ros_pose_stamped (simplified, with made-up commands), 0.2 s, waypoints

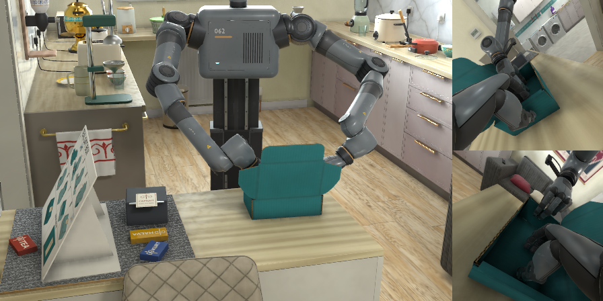R 519 73 899, 1 0 -100, -7 100 0, 44, tips 17 17 124, 26 77 125, 6 78 125, -13 40 67. L 479 212 928, 6 -26 -96, -15 95 -26, 10, tips 16 -30 122, 24 -56 123, 6 -57 125, -14 -43 56. Base. Camera 2188 -119 1686, -94 3 -34, 3 100 0
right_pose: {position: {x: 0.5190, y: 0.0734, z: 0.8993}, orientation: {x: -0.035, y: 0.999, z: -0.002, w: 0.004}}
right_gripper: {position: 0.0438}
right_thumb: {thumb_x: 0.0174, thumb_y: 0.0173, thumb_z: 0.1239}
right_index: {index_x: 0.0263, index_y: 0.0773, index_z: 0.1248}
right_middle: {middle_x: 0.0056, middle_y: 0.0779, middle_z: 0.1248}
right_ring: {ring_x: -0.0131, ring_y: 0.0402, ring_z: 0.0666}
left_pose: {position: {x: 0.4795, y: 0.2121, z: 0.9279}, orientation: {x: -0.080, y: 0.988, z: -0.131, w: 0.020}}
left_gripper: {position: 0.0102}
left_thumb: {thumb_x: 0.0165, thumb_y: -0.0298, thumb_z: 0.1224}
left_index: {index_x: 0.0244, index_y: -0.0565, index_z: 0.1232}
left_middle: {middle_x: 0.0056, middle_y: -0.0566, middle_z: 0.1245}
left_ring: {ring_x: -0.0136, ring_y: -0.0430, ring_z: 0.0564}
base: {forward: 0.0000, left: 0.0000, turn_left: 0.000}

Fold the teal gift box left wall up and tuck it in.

right_pose: {position: {x: 0.5184, y: 0.0703, z: 0.8821}, orientation: {x: -0.037, y: 0.999, z: -0.017, w: 0.000}}
right_gripper: {position: 0.0483}
right_thumb: {thumb_x: 0.0183, thumb_y: 0.0157, thumb_z: 0.1235}
right_index: {index_x: 0.0272, index_y: 0.0847, index_z: 0.1256}
right_middle: {middle_x: 0.0056, middle_y: 0.0756, middle_z: 0.1256}
right_ring: {ring_x: -0.0132, ring_y: 0.0402, ring_z: 0.0667}
left_pose: {position: {x: 0.4815, y: 0.2162, z: 0.9051}, orientation: {x: -0.083, y: 0.991, z: -0.105, w: 0.013}}
left_gripper: {position: 0.0002}
left_thumb: {thumb_x: 0.0180, thumb_y: -0.0404, thumb_z: 0.1199}
left_index: {index_x: 0.0244, index_y: -0.0534, index_z: 0.1224}
left_middle: {middle_x: 0.0056, middle_y: -0.0461, middle_z: 0.1208}
left_ring: {ring_x: -0.0135, ring_y: -0.0431, ring_z: 0.0564}
